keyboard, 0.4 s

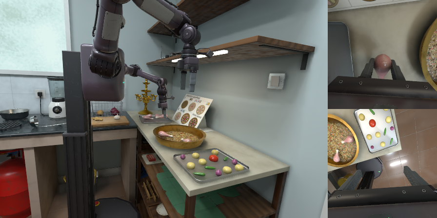R 100 36 699, 0 100 0, 17 0 -99, 110. L 20 311 1324, 14 99 3, 18 1 -98, 40. Base. Camera 410, 1 19 98, 100 -5 0

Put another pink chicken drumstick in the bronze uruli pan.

L> d54 s77 e5 x2
